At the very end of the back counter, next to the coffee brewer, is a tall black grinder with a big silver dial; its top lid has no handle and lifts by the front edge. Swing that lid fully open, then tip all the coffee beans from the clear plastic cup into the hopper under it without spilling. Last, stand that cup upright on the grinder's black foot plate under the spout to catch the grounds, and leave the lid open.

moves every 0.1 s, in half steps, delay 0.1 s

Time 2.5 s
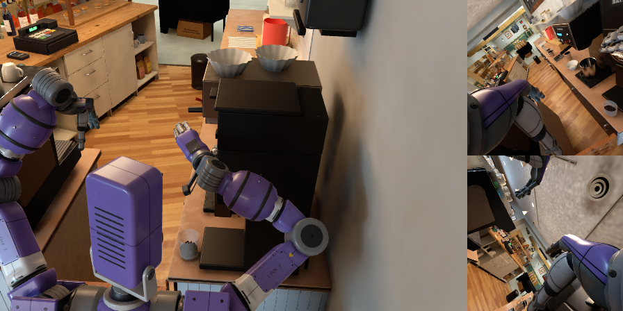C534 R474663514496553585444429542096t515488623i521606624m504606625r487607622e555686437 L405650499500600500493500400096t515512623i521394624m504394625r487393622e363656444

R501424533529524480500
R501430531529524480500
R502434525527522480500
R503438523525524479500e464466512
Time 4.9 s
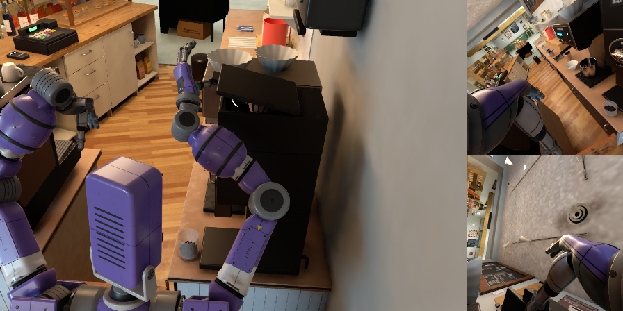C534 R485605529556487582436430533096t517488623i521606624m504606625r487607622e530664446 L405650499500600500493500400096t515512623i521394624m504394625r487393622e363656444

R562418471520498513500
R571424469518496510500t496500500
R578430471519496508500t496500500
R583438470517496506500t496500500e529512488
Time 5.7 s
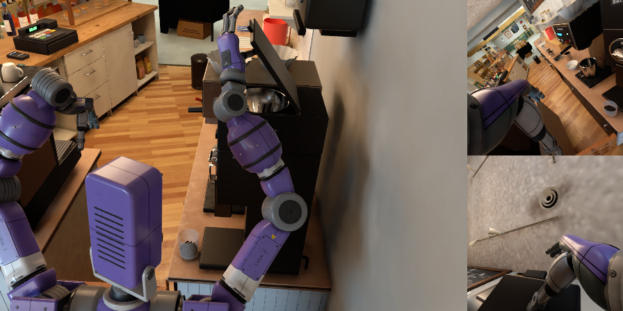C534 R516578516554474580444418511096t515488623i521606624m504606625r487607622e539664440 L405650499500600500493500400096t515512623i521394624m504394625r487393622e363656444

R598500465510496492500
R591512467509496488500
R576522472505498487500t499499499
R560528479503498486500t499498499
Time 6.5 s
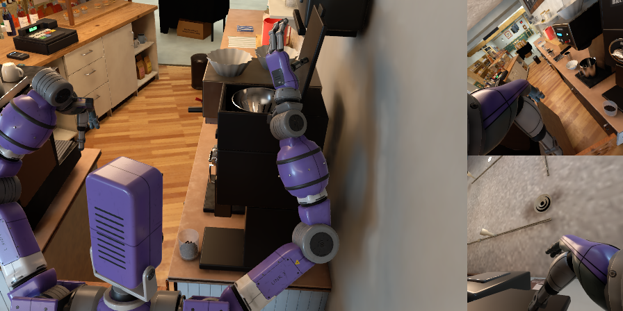C534 R543582506547461579433426503096t514488623i521606624m504606625r487607622e558677427 L405650499500600500493500400096t515512623i521394624m504394625r487393622e363656444

hold
hold
hold
R462508506496500501500t501500500e496494499
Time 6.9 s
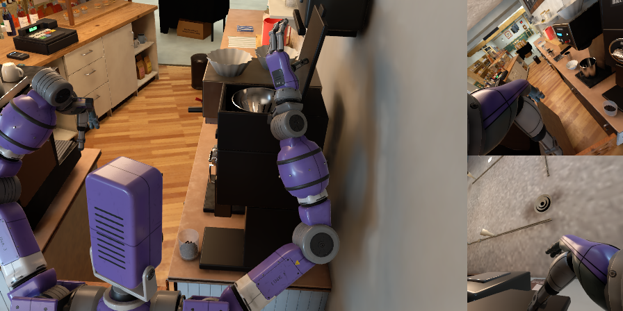C534 R543582506547461580433426503096t514487623i521606624m504606625r487607622e558677426 L405650499500600500493500400096t515512623i521394624m504394625r487393622e363656444

R424516509491498502500
R397522511489498502500
R391528512487498501500t500501501
R388534514487500503500
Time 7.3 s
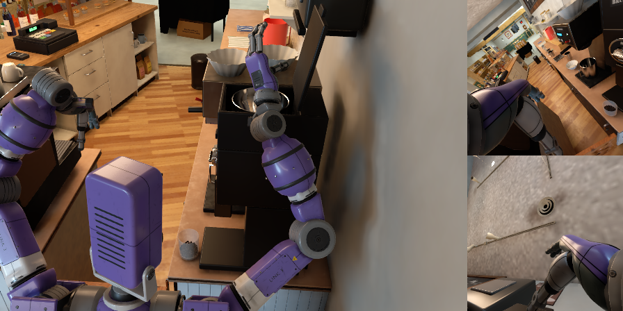C534 R527586508546467582434425507096t515487623i521606624m504606625r487607622e556675428 L405650499500600500493500400096t515512623i521394624m504394625r487393622e363656444

R393538513485500503500e468476525
R393544513484500500500e466476523
R395548511484498500500e466478525
R399558512484498500500e463482528
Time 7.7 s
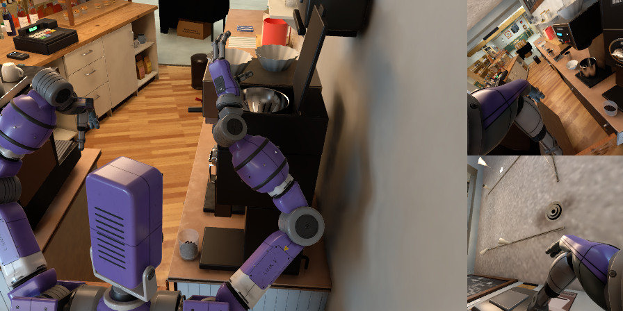C534 R505595511546476585435426515096t515488623i521606624m504606625r487607622e549671434 L405650499500600500493500400096t515512623i521394624m504394625r487393622e363656444

R403564513484500500500e463484528
R411572513482500500500e463488528
R413576511480500499500
R426584512480500498500
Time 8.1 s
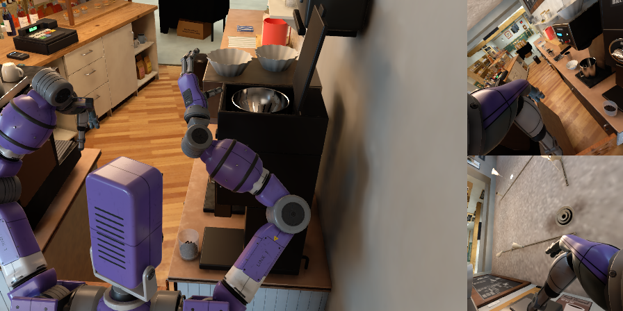C534 R485609514546487588435428523096t515488623i521606624m504606625r487607622e542667440 L405650499500600500493500400096t515512623i521394624m504394625r487393622e363656444

R432590511480500498500
R441596509480500498500e474504525
R449600507480502498500e477504521
R458602505480502496500e481510522
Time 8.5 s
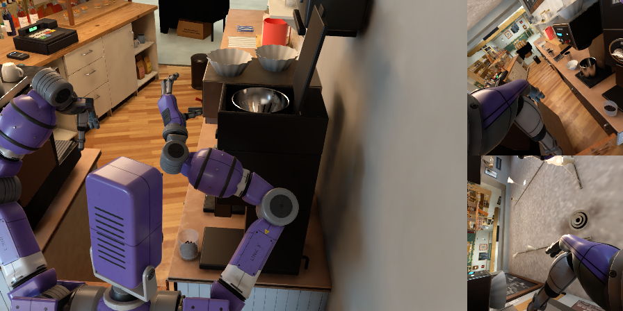C534 R471628516546499589434433533096t515488623i521606624m504606625r487607622e535668446 L405650499500600500493500400096t515512623i521394624m504394625r487393622e363656444

R464610506479502495500e484518525
R472608506480500496500e491522523
R476612505481500494500e488526524
R484612500481502494500e493526521
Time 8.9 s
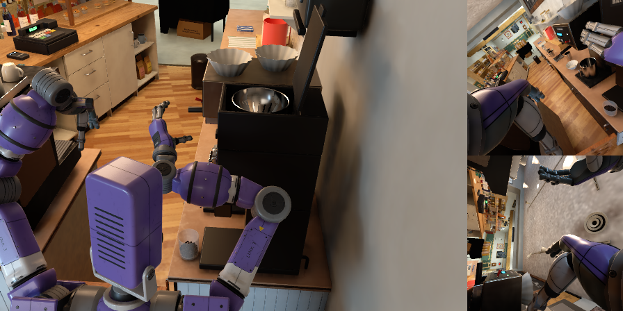C534 R464652517547509588432441543096t515488623i521606624m504606625r487607622e532671451 L405650499500600500493500400096t515512623i521394624m504394625r487393622e363656444

R488614499481502494500e495530521
R492614500481502494500e499532520
R494616499481500492500e496534520
R498618498481502492500e499538520
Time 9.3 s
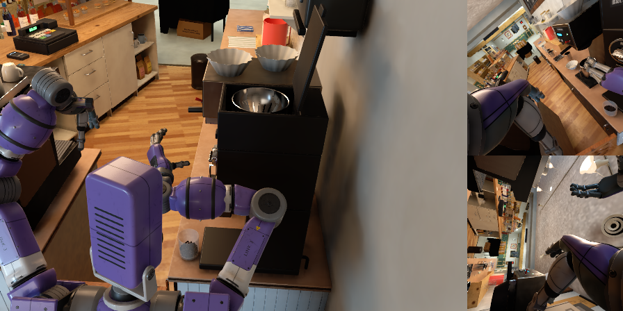C534 R462675517549518586430450551096t515488623i521606624m504606625r487607622e531677455 L405650499500600500493500400096t515512623i521394624m504394625r487393622e363656444

R498616498481502492500e495540521
R501612496483502492500e494542519
R501616496481502492500e496544520
R501612494483500492500e494544517
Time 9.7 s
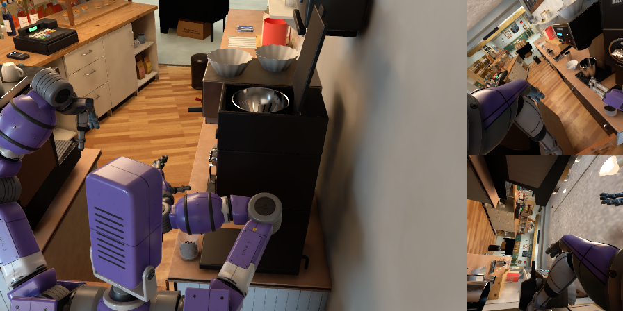C534 R462700516551526582427461557096t515488623i521606624m504606625r487607622e530686459 L405650499500600500493500400096t515512623i521394624m504394625r487393622e363656444

R501614494483500492500e492546517
R500618492481502492500e485550519
R498614491482502490500e481548518
R496614491484500490500e482550516
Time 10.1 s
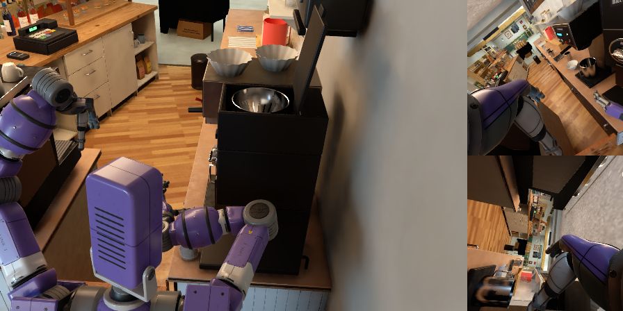C534 R462724514553533578426473562096t515488623i521606624m504606625r487607622e529696463 L405650499500600500493500400096t515512623i521394624m504394625r487393622e363656444

R496614491484500490500e480552514
R494616488482502490500e476556515
R490610490484502490500e472554514
R484614488484500490500e466556513
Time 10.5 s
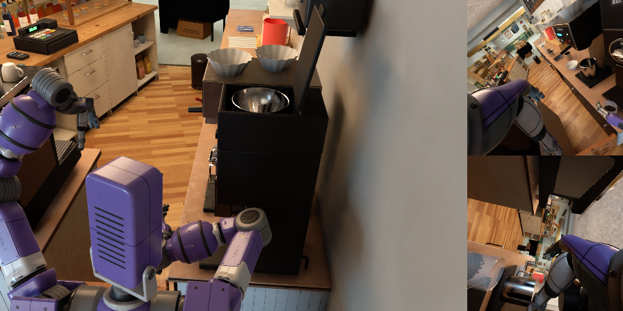C534 R461748512556537574425486565096t515488623i521606624m504606625r487607622e524706466 L405650499500600500493500400096t515512623i521394624m504394625r487393622e363656444

R482602488485500493500e467552511
R484588488485500493500e470546507
R486574491487500493500e472540504
R489540495
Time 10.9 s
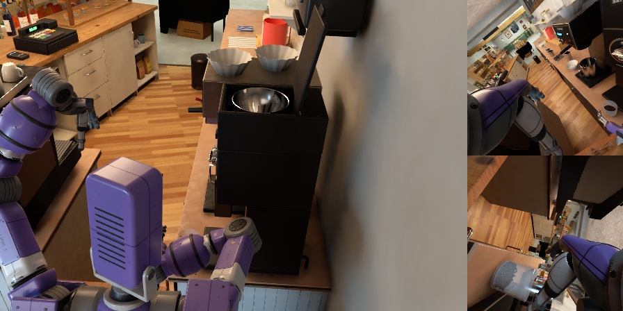C534 R458769510559541569424498566096t515488623i521606624m504606625r487607622e517718469 L405650499500600500493500400096t515512623i521394624m504394625r487393622e363656445

R495518497
hold
hold
R519510517t500501500i500499500m500498500r500499500
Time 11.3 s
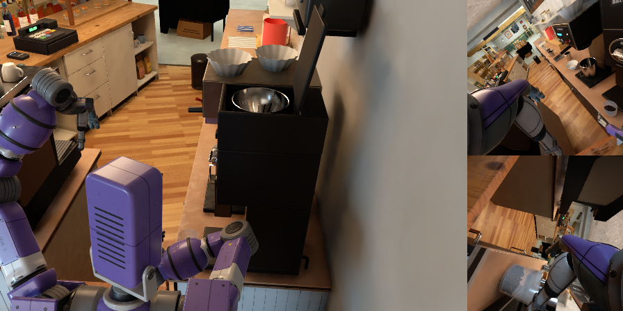C534 R457773509559542569424500565096t515488623i521606624m504606625r487607622e515721469 L405650499500600500493500400096t515512623i521394624m504394625r487393622e363656444

R535522535t500504501i500498501m500497500r500497500
R546530543t500506502m500498500r500496500
R545530545t500505501i500494501m500498500r500498500
R540526540m500495500r500495500e525498491
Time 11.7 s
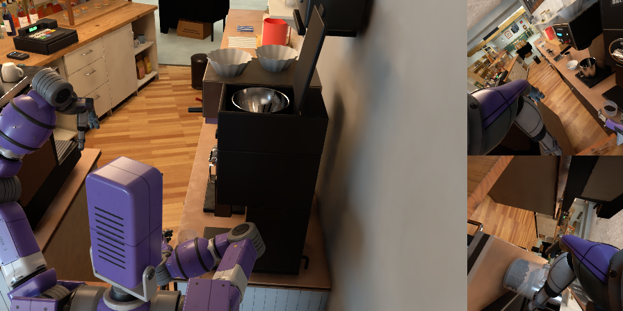C534 R464777516560542569425500566096t515492624i521604625m504604625r488603622e520721467 L405650499500600500493500400096t515512623i521394624m504394625r487393622e363656444

R533520534t500504500i500495500m500495500r500495500
R523514526t500504500i500496500m500495500r500495500
R518512519t500501500i501500500m500499500r500497500
R510508510t500506500i500497500m500498500r500498500
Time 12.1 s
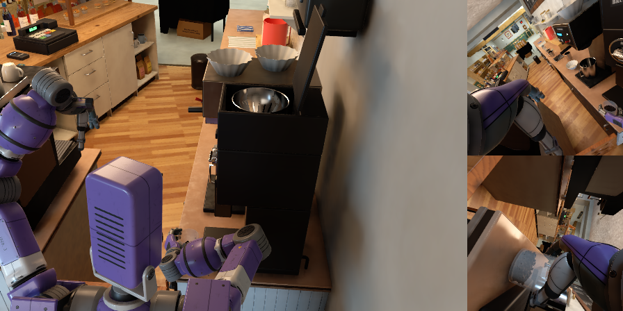C534 R470781522559542569424500566084t515498625i521596626m504598625r488598622e524721466 L405650499500600500493500400096t515512623i521394624m504394625r487393622e363656444

Rt500501500i500499500m500498500
Rt500504500i499498500
Rt500509501i500494501m500496500r500494500
Rt500515501i500491501m500495500
Rt500515500i500490500m500494500r500495500
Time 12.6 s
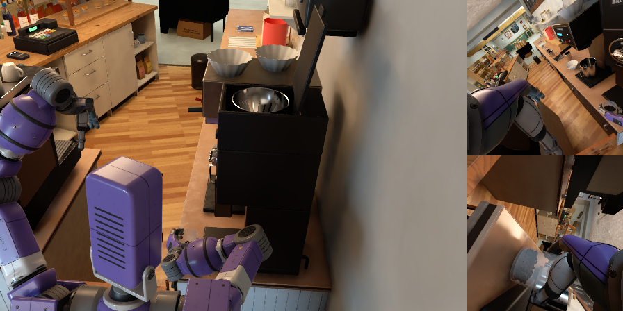C534 R471782523559542569424500565076t515503625i521593626m504595625r488595622e525722465 L405650499500600500493500400096t515512623i521394624m504394625r487393622e363656444

Rt500514499i500490500
Rm500496500r500497500
Rt501515499i499489500m500495500
Rt500516499m500495500
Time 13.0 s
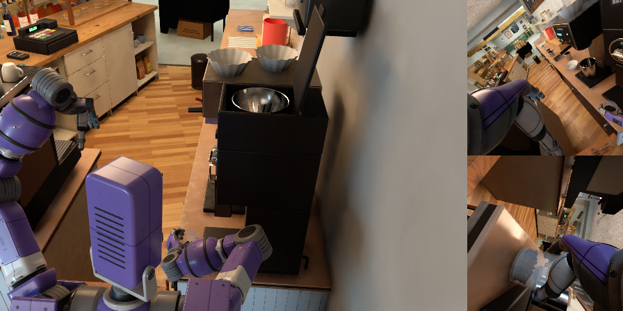C534 R471782523559542569424500565071t515506625i521591626m504592625r488591621e525722465 L405650499500600500493500400096t515512623i521394624m504394625r487393622e363656444

hold
hold
R500472500
R498444500
R498416500501504504500e515448499
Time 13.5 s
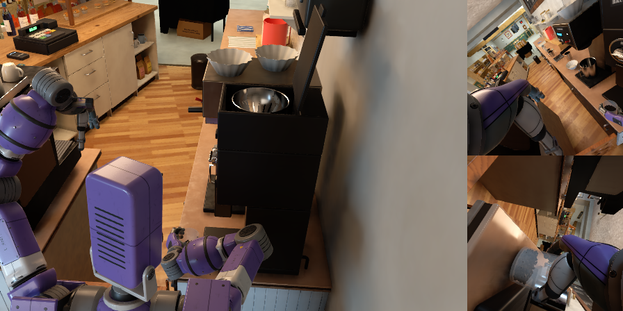C534 R471778523559542569424500565070t516506625i521591625m504591625r488591621e525721465 L405650499500600500493500400096t515512623i521394624m504394625r487393622e363656444

R497404495500506508500e515442497
R495390495501506515500e518440494
R495390495500506516500e519446490
R495388495502508517500e517446489
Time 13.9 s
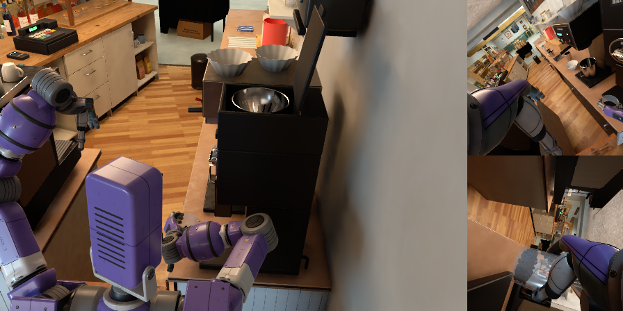C534 R470759522558546567427494568070t516506625i521591625m504591625r488591621e529710465 L405650499500600500493500400096t515512623i521394624m504394625r487393622e363656444

R495382495504508517500e511444488
R495388495502506517500e511446486
R495384497502504519500e514448483
R495388495502504519500e512450482
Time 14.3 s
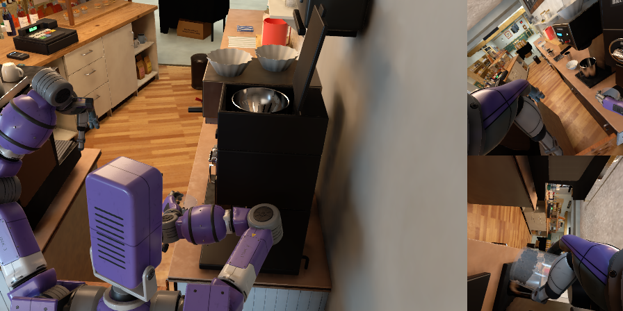C534 R469735521555552565431484571070t515506625i521591625m504591625r488590621e532698462 L405650499500600500493500400096t515512623i521394624m504394625r487393622e363656444

R497388495502504517500e508448481
R498386498502504517500
R498388498502502517500
R498386498502502517500
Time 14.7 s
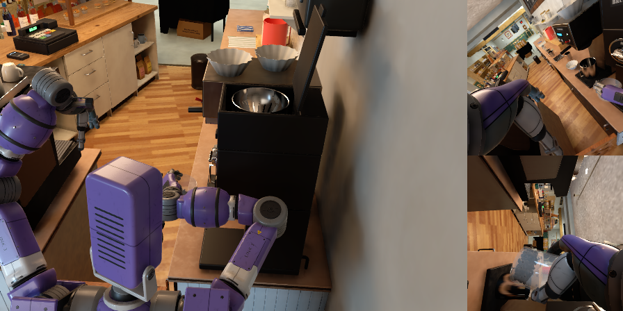C534 R468712520550558565436474572070t515506625i521591625m504591625r488590621e534688458 L405650499500600500493500400096t515512623i521394624m504394625r487393622e363656444

R500386498502502517500e501454480
R502386498502502517500e497452479
R504388499502502517500e499458479
R506384499502502517500e494462482
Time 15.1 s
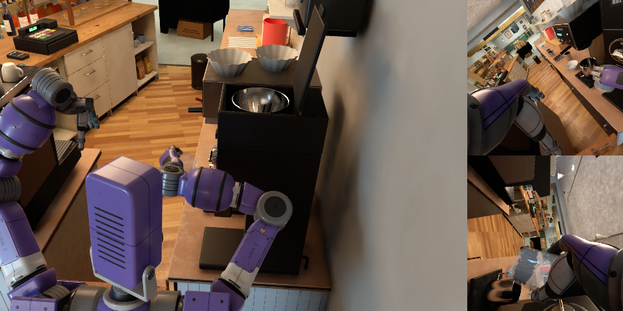C534 R468688520543563565440466573070t515506625i521591625m504591625r488590621e534679454 L405650499500600500493500400096t515512623i521394624m504394625r487393622e363656444

R508388500502502517500e491464484
R510388502504500519500e491466484
R514390503504500519500
R518386502504500519500
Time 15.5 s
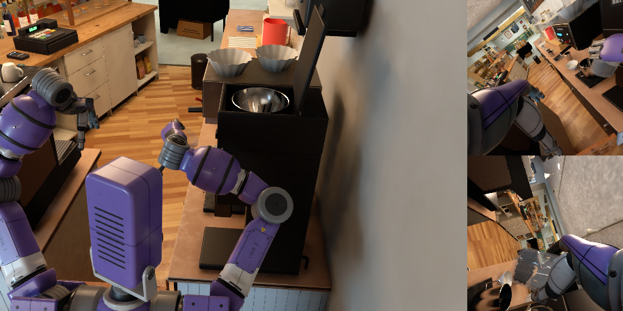C534 R470665520535567565446457573070t515506625i521591625m504591625r488590621e533671450 L405650499500600500493500400096t515512623i521394624m504394625r487393622e363656444

R520388502504500519500
R523390505504500519500
R529390507504502519500e477464483
R535394508504500519500e477464483
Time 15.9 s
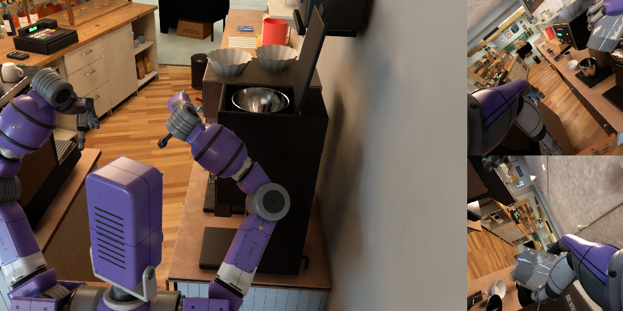C534 R474642521525570566453449572070t515506625i521591625m504591625r488590621e529665448 L405650499500600500493500400096t515512623i521394624m504394625r487393622e363656444

R543394508505500522500e477468483
R553400512507500524500e479472485
R562410514506500526500
R574418517508500527500
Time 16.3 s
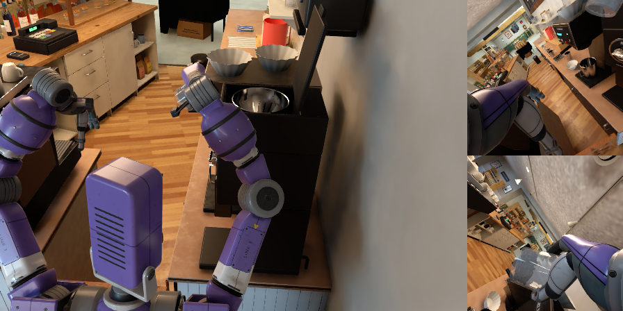C534 R483621523514572568462441571070t515506625i521591625m504591625r488590621e524658444 L405650499500600500493500400096t515512623i521394624m504394625r487393622e363656445

R584434519508498527500
R588456518507500524500
R584474517507500522500
R553488512
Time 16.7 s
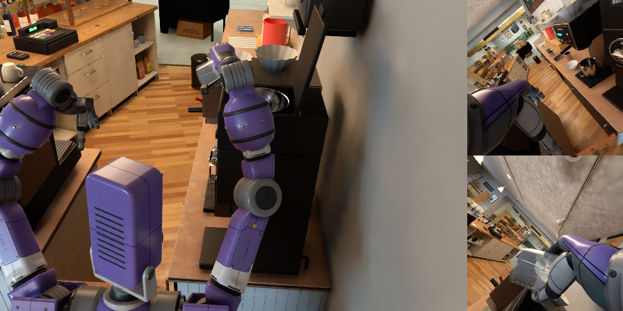C534 R499609527500570571473432568070t515506625i521591625m504591625r488590621e522655442 L405650499500600500493500400096t515512623i521394624m504394625r487393622e363656444

hold
R498498500
hold
hold
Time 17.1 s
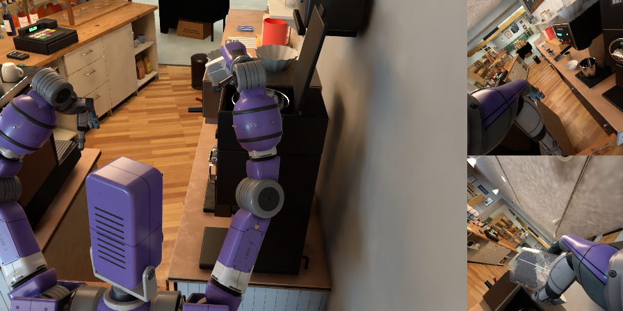C534 R504608528498569573475429566070t515506625i521591625m504591625r488590621e523655442 L405650499500600500493500400096t515512623i521394624m504394625r487393622e363656444

hold
hold
hold
hold
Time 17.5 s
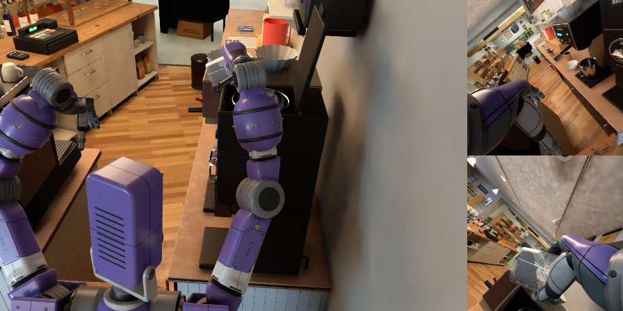C534 R504608528498569573475429566070t515506625i521591625m504591625r488590621e523656442 L405650499500600500493500400096t515512623i521394624m504394625r487393622e363656444

R500500500500500502500
hold
R504502499501500506500
R515506497500500516500
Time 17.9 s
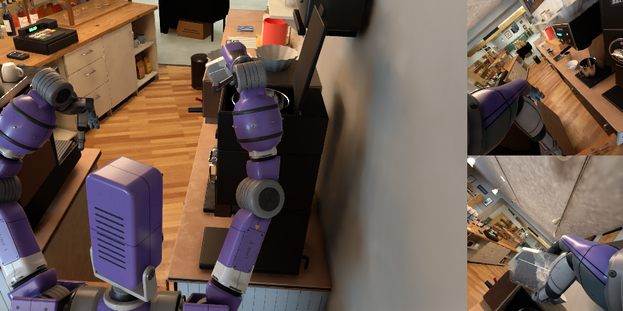C534 R504608528497569572476429566070t515506625i521591625m504591625r488590621e523656442 L405650499500600500493500400096t515512623i521394624m504394625r487393622e363656444

R528508496502500529500
R532510495502500535500
R532510495502502537500e548530495
R530508496502502537500
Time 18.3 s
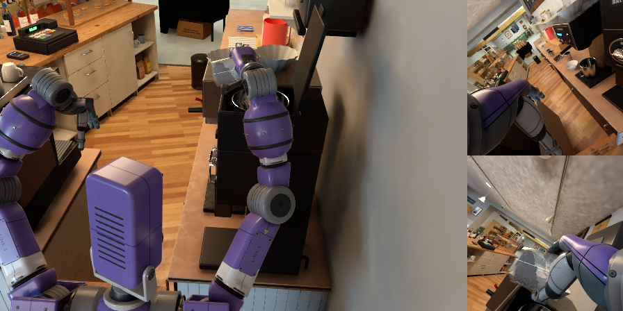C534 R509610527484566573491425566070t515506625i521591625m504591625r488590621e531660443 L405650499500600500493500400096t515512623i521394624m504394625r487393622e363656444

R526506496502500535500
R524506495502498535500
R523506497502500535500
R521504497501500533500
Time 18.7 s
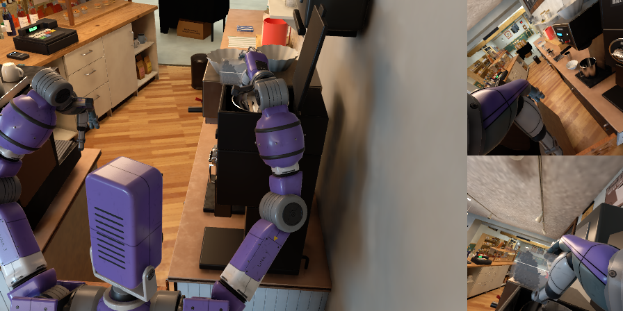C534 R513611526467558574511424564070t515506625i521591625m504591625r488590621e539666442 L405650499500600500493500400096t515512623i521394624m504394625r487393622e363656444

R517502498502500529500
R515500497502498527500
R517500498502498525500t501517499i500488500m500494499r500497500
R517498498502500527500
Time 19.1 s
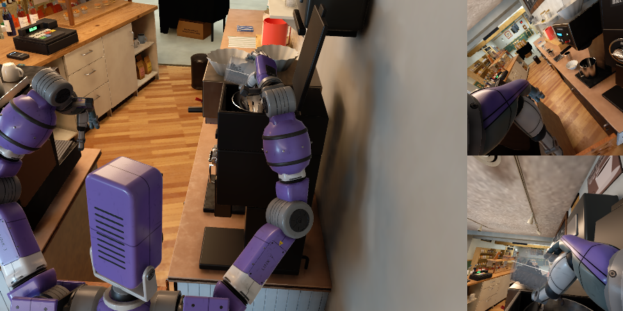C534 R517611526456550575526427564070t515506625i521591625m504591625r488590621e543671441 L405650499500600500493500400096t515512623i521394624m504394625r487393622e363656444

R517498498502500527500
R515498497500500527500
R515498497501498525500
R515498497502498525500e516514491
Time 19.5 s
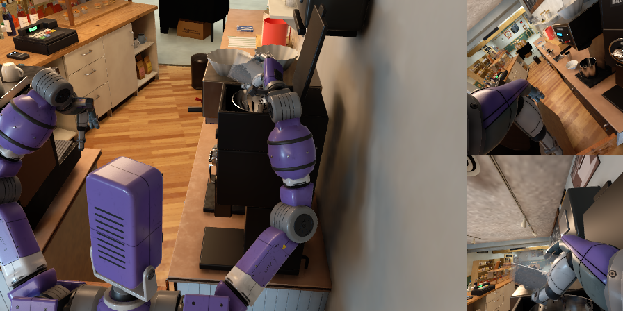C534 R520610525447540575540433563070t515505624i521590625m504590625r487589621e546675441 L405650499500600500493500400096t515512623i521394624m504394625r487393622e363656444

R516500500502498525500
R517500498502500527500
R513502499501500521500
hold
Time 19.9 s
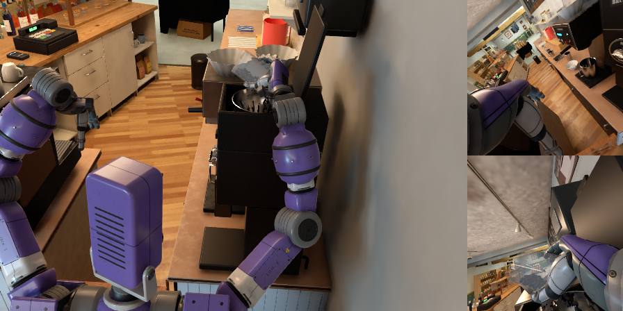C534 R523609525440528575551441562070t515505624i521590625m504590625r487589621e549678440 L405650499500600500493500400096t515512623i521394624m504394625r487393622e363656444

hold
R500498500500500500500
hold
hold
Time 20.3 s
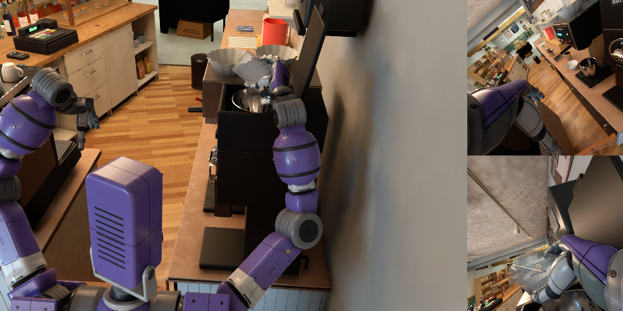C534 R523609525440526575552442562070t515505624i521590625m504590625r487589621e550679440 L405650499500600500493500400096t515512623i521394624m504394625r487393622e363656444

hold
hold
hold
hold
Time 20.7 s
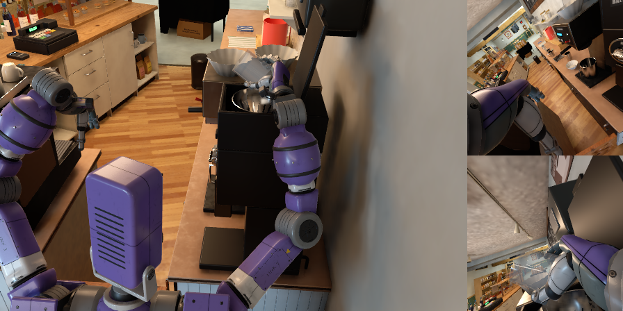C534 R523609525440526575552442562070t515505624i521590625m504590625r487589621e550679440 L405650499500600500493500400096t515512623i521394624m504394625r487393622e363656444

hold
hold
hold
R458492503497500487500
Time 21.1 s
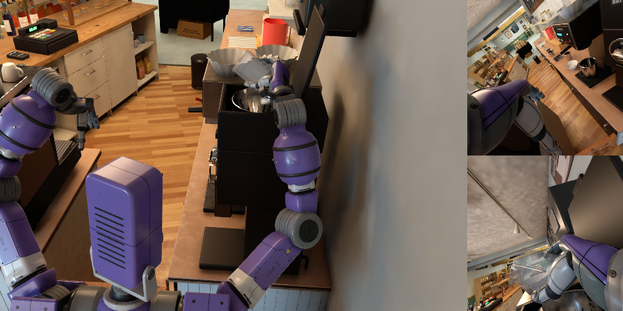C534 R523609525440526575552442562070t515505624i521590625m504590625r487589621e550679440 L405650499500600500493500400096t515512623i521394624m504394625r487393622e363656444

R419486506494498474500
R391490508491498465500
R387502509490498463500
R387518509490498461500e452464514
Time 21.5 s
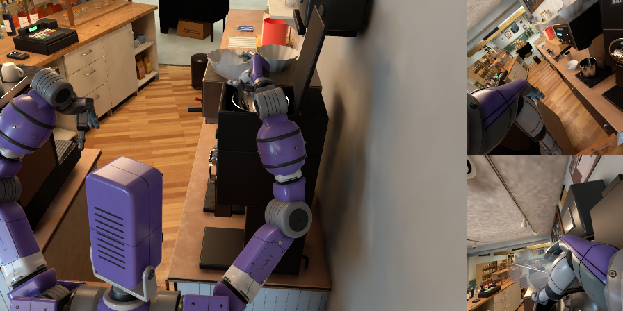C534 R507608526445541573540436566070t515505624i521590625m504590625r487589621e543673443 L405650499500600500493500400096t515512623i521394624m504394625r487393622e363656444

R393532509490500463500
R398546506492500463500
R405558505492500463500
R412570507490498463500
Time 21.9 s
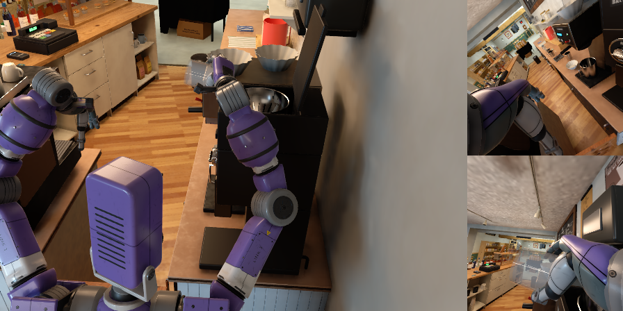C534 R485617528458558570522432570070t515505624i521590625m504590625r487589621e534667446 L405650499500600500493500400096t515512623i521394624m504394625r487393622e363656444

R421578507490498463500e478500514
R429588504491500465500e485504513
R438592502491500467500e489510514
R444598504491500467500e490514516
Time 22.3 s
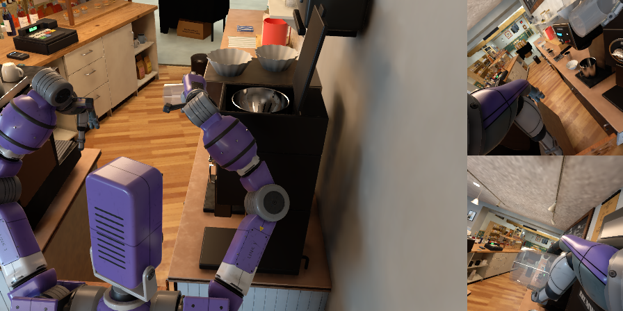C534 R470634529475571566504433574070t515505624i521590625m504590625r487589621e529667450 L405650499500600500493500400096t515512623i521394624m504394625r487393622e363656444

R450602503491500467500
R456606502493500468500
R463608502493500470500
R471610502493500470500e495520515
